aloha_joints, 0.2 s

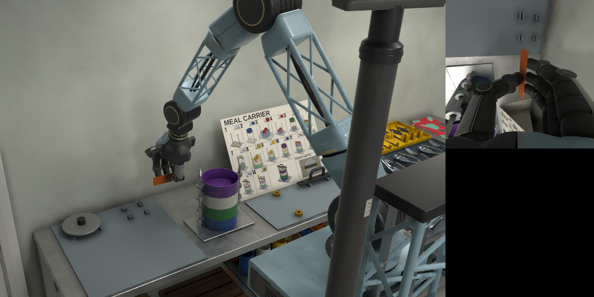R joints -15 33 -5 111 -5 17 18, 750 118 161, 33 -1 -95, 94 -2 33, 0, tips 0 -4 171, 30 19 178, 0 19 178, -30 18 178. Torso joints 554. Base. Camera -506 774 972, 74 -51 -45, -56 -83 2
[-0.261, 0.572, -0.080, 1.944, -0.094, 0.303, 0.308, 0.00, 0.000, -0.004, 0.171, 0.030, 0.019, 0.178, 0.000, 0.019, 0.178, -0.030, 0.018, 0.178, 0.554, 0.000, 0.000, 0.000]

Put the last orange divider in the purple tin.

[-0.203, 0.487, -0.047, 1.981, -0.082, 0.397, 0.258, 0.00, 0.000, -0.008, 0.171, 0.030, 0.013, 0.177, 0.000, 0.012, 0.176, -0.030, 0.011, 0.176, 0.554, 0.000, 0.000, 0.000]
